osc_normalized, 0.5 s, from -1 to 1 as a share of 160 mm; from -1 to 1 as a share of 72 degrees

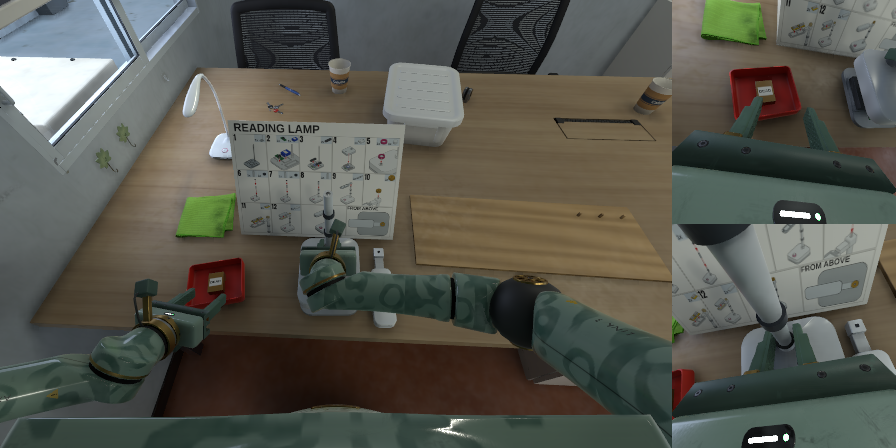R 486 13 95, 79 -1 -61, -1 -100 0, 25. L 354 269 101, 75 -15 -64, -19 -98 1, 58. Base. Head 0 54. Camera 118 0 681, 59 0 -81, 0 -100 0

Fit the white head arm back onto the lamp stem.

[0.001, 0.000, -0.203, 0.000, 0.000, 0.000, 1.00, 0.001, 0.001, 0.003, 0.000, 0.000, 0.000, -0.06, 0.000, 0.000, 0.000, 0.000, 0.000]
